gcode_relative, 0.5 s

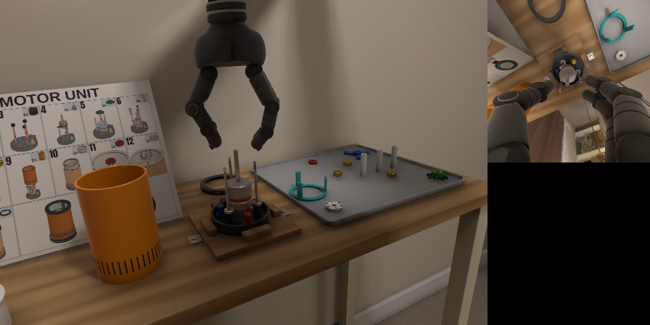R 549 -54 175, 0 0 -100, -79 -62 0, 52, tips 0 -38 176, 15 37 178, -15 36 178. Base. Camera 163 308 307, 68 -66 -32, -71 -70 -7

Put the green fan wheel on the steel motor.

G91 G1 X-44.3 Y-93.0 Z-11.9 A-0.1 B0.0 C-15.0 S23.6
M100 (thumb) 0.0 12.6 -0.4
M100 (index) 0.0 -13.0 -0.4
M100 (middle) 0.0 -12.2 0.0
